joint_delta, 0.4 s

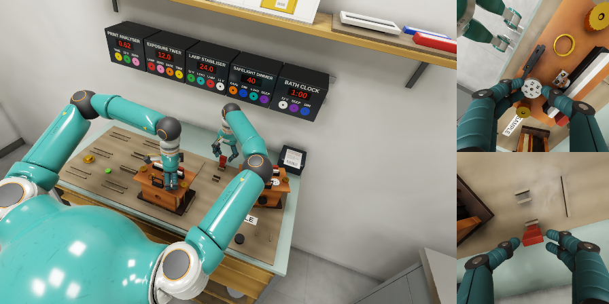R joints 128 49 -93 61 110 -88 -38, 639 -155 93, 0 0 -100, 24 97 0, 41, tips 0 -30 145, 12 29 146, -12 29 146. L joints 133 40 -73 106 -67 91 127, 375 -41 148, -3 -1 -100, 87 50 -3, 26, tips 0 22 145, 12 -22 146, -12 -21 146. Torso joints 379. Base. Camera -101 -327 823, 72 15 -68, 32 -94 13

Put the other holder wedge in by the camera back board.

R500500500499500500500487t500507500i500492500m500494500 L499500500500499499500505t500503500i500497500m500498500
